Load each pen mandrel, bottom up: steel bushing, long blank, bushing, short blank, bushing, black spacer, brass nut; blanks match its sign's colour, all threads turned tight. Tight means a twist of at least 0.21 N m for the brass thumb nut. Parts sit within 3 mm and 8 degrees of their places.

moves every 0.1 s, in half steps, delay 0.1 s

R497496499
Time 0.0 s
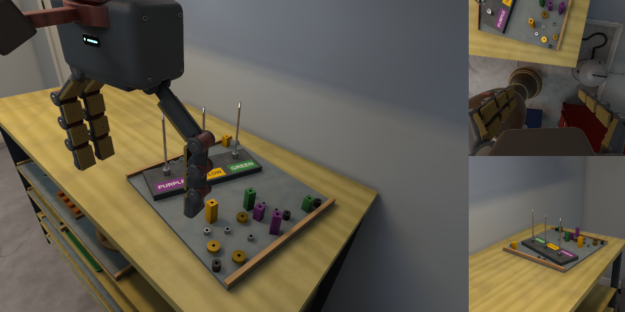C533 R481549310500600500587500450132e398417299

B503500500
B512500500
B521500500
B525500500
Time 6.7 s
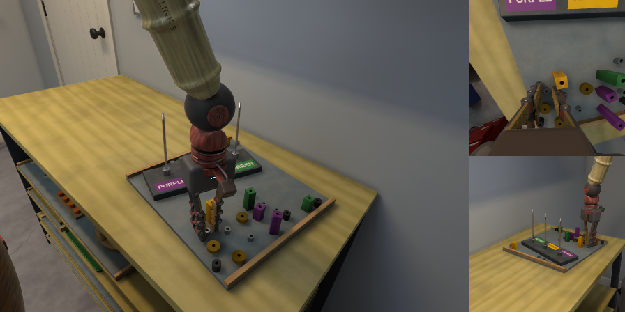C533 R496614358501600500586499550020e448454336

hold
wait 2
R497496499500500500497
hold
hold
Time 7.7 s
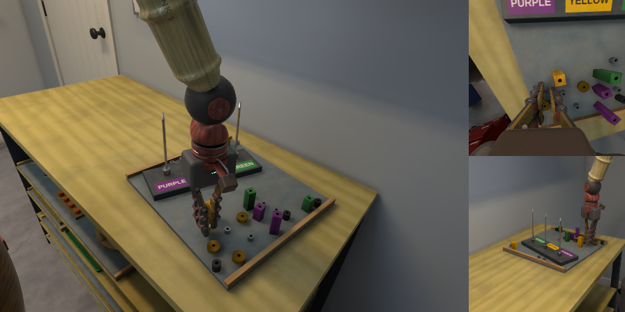C533 R496609358501600500586499550011e446452335

R501390518
R505394538
R511410565
R518426586
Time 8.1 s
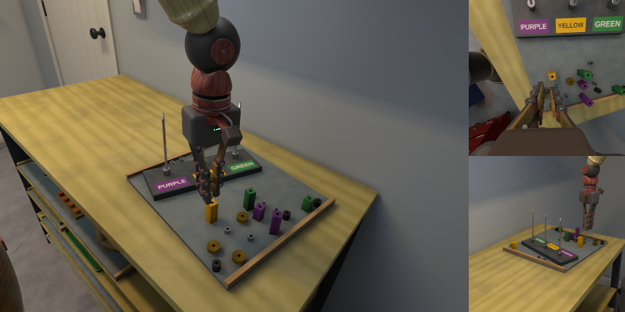C533 R497589363502600500586498550011e436440333

R519440597
R519442599501500502500
R516444599
R518442598
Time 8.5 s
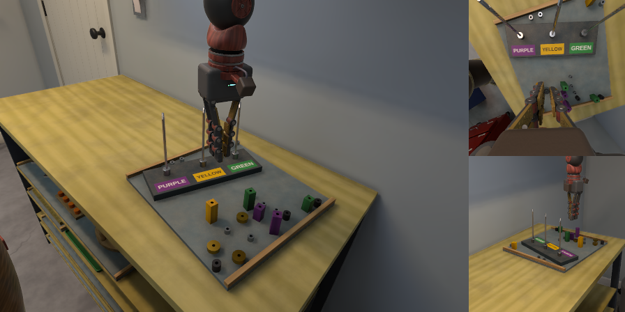C533 R501577382501600500587499550011e433439339

R516444599
R519444599
R518452598
R517460591501500502500
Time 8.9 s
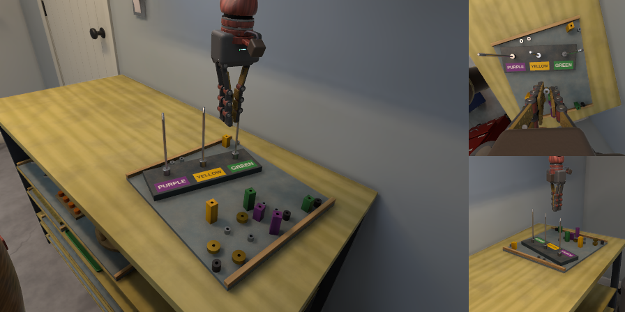C533 R505566403501600500587499550011e434441347

R515472588
R515484585
R511498574
R510504559
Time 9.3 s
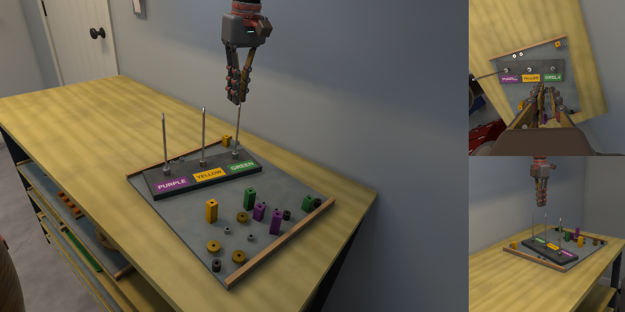C533 R508561421500600500587500550011e436447356

R505504538
R503500521
R499498507
hold
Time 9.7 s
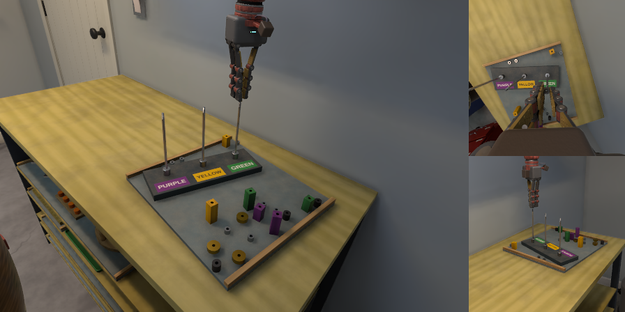C533 R510563429500600500587500550011e439452362

R497496499502500499500
hold
hold
R499498498
R498500497
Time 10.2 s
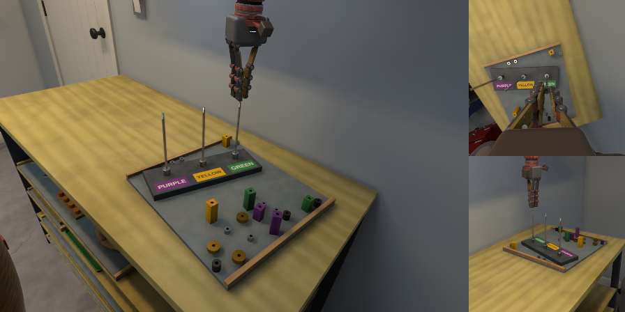C533 R510563429500600501587500550011e439452362

R500504496
R498506497
R499508498
R497508499
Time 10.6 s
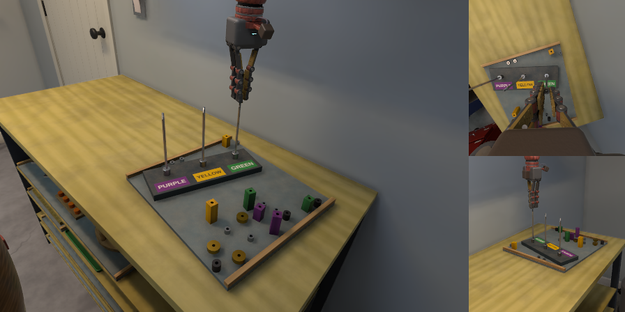C533 R510564428500600501587500550011e439453362

R497508499
R496506497
R496506497
R496508497
